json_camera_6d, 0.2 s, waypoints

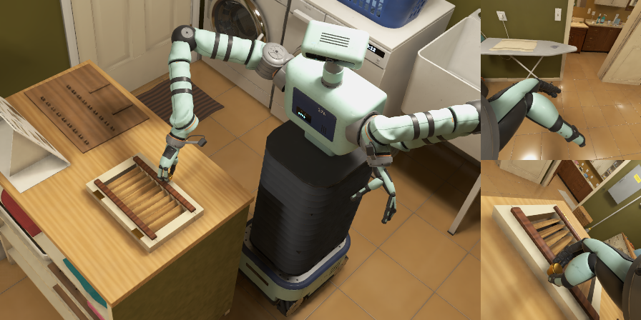R -238 53 1877, -9 66 74, -55 59 -59, 18, tips 11 23 105, 21 54 106, 6 55 105. L 339 128 1484, -58 81 13, -80 -59 9, 81, tips 13 10 103, 18 -89 104, 3 -89 105. Base. Camera 1505, 10 -67 -74
{"right": {"position": [-0.238, 0.053, 1.877], "rotation": [0.828, 0.464, -0.313, -0.553, 0.589, -0.589], "gripper": 0.018, "thumb": [0.011, 0.023, 0.105], "index": [0.021, 0.054, 0.106], "middle": [0.006, 0.055, 0.105]}, "left": {"position": [0.339, 0.128, 1.484], "rotation": [-0.149, 0.055, -0.987, -0.804, -0.588, 0.089], "gripper": 0.081, "thumb": [0.013, 0.010, 0.103], "index": [0.018, -0.089, 0.104], "middle": [0.003, -0.089, 0.105]}, "base": [0.000, 0.000, 0.000]}

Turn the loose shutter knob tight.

{"right": {"position": [-0.239, 0.054, 1.877], "rotation": [0.494, 0.675, -0.547, -0.865, 0.317, -0.390], "gripper": 0.004, "thumb": [0.014, 0.032, 0.103], "index": [0.020, 0.048, 0.104], "middle": [0.006, 0.052, 0.105]}, "left": {"position": [0.339, 0.129, 1.484], "rotation": [-0.149, 0.053, -0.987, -0.802, -0.590, 0.090], "gripper": 0.081, "thumb": [0.013, 0.010, 0.103], "index": [0.018, -0.089, 0.104], "middle": [0.003, -0.089, 0.105]}, "base": [0.000, 0.001, 0.001]}
